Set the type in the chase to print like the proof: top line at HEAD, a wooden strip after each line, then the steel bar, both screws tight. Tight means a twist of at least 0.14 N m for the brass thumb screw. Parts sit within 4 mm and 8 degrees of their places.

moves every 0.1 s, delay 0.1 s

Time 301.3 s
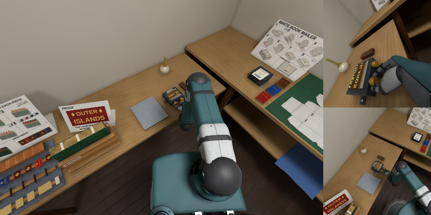C558 R527724397437524574575541552009t508530624i520563626m507545570e537614349 E498558

Rt506500500i497500500
Rt504497500i499503500
Rt503495500i500504499
Rt498497500i503503499
Rt491500500i509500500
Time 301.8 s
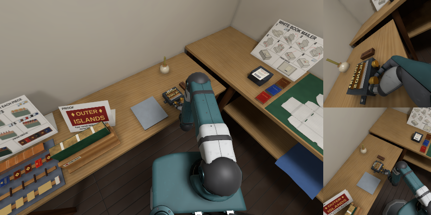C558 R527724397437523574575541552015t515526624i515567626m507545570e537614349 E498558

Rt485505500i513495500
Rt485508500i513492500
Rt493509500i507492500
Rt502511499i499490498
Rt510513499i493487497
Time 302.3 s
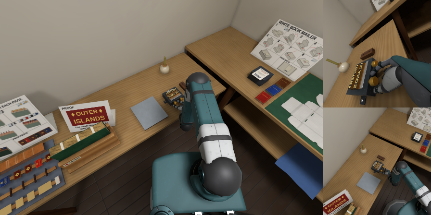C558 R527724397437524574575541551005t498533625i531560625m507545570e537614349 E498558

Rt512513498i493487496
Rt513508499i494491497
Rt513509499
Rt514510498i494491496
Ri494491495
